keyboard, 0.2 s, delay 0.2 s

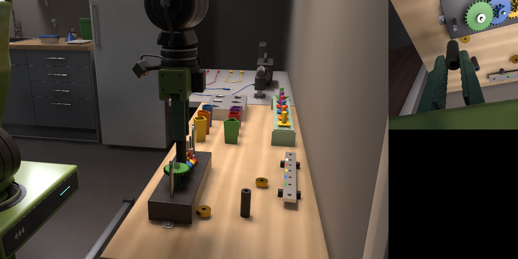R -25 248 650, 1 100 -1, 19 0 98, 19. Base. Camera 426, 0 33 94, 100 0 0

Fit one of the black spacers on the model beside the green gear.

> a3 f3 w2 x19
